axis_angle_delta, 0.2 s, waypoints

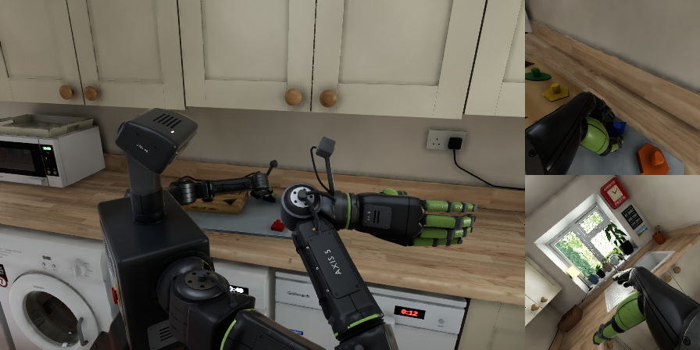R 403 -376 420, 99 1 -14, 3 -99 14, 96, tips 15 -12 123, 21 106 124, 4 106 125, -13 107 122, -28 104 102. L 650 515 44, 70 13 -70, 18 -98 0, 20, tips 15 -22 124, 15 -72 125, 7 -44 74, -10 -40 66, -21 -39 60. Base. Camera -110 -678 665, 48 80 -35, 86 -52 0

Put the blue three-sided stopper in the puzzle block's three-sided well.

right position: 0.0 0.0 0.0; rotation: -0.20 -0.97 0.12 0.1
left position: 0.0 0.1 0.0; rotation: 0.68 -0.17 0.71 0.1; thumb: 0.0 0.0 0.0; index: 0.0 0.0 0.0; middle: 0.0 0.0 0.0; ring: 0.0 0.0 0.0; little: 0.1 0.0 -0.1
